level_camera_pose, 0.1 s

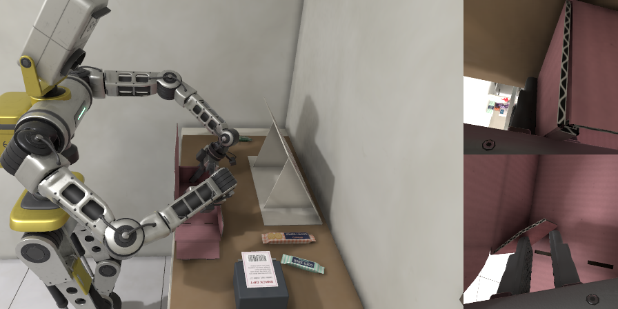R -84 739 875, -44 80 40, 87 26 43, 20. L -98 775 1085, -59 81 -5, 9 0 -100, 9. Base. Camera 808, 3 52 85, 100 -6 0
R479685469456580540587526543020 L475694521441581495509500400009 B500500500

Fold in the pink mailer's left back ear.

L475695521439579495508500400008
